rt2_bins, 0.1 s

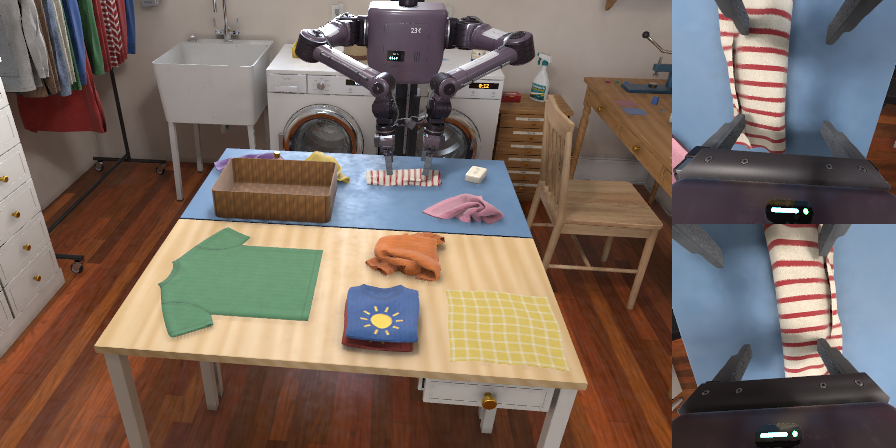R 469 -33 38, 1 14 -99, 100 0 1, 94. L 463 88 43, 1 -14 -99, -100 -1 -1, 110. Base. Camera 2268 -43 870, -85 -8 -51, -10 99 0

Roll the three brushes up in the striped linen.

0 128 128 128 128 128 128 0 128 128 127 128 128 128 0 128 128 128
